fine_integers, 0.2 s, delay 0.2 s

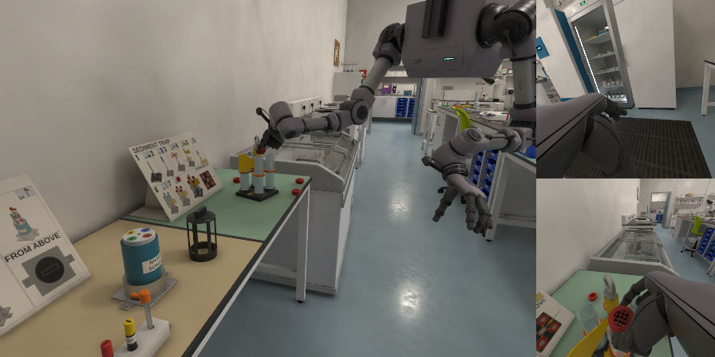R 558 -385 1021, 39 -41 -82, -78 -62 -5, 23, tips 14 19 124, 22 69 125, 5 45 63, -12 42 56, -28 40 51. L 326 315 931, 44 12 -89, -16 -96 -21, 96, tips 15 12 123, 26 -105 124, 5 -106 125, -16 -106 122, -40 -102 103. Base. Camera 1110 779 1284, -43 -86 -29, -89 45 0
55778,-38497,102084,25261,-12382,8209,2317,1420,1872,12423,2247,6927,12529,500,4453,6279,-1172,4226,5601,-2769,3996,5147,32614,31541,93143,-28767,3089,-6530,9600,1501,1199,12308,2592,-10543,12443,500,-10620,12530,-1612,-10640,12166,-3973,-10204,10318,0,0,0

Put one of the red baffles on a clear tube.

56621,-38489,101222,25200,-12497,8214,802,1684,3370,12132,2155,5613,12155,500,4455,6270,-1161,4230,5593,-2748,4004,5141,32517,31546,93112,-28781,3094,-6514,9600,1500,1195,12310,2592,-10540,12445,500,-10616,12531,-1612,-10642,12165,-3972,-10202,10318,-6,-15,0
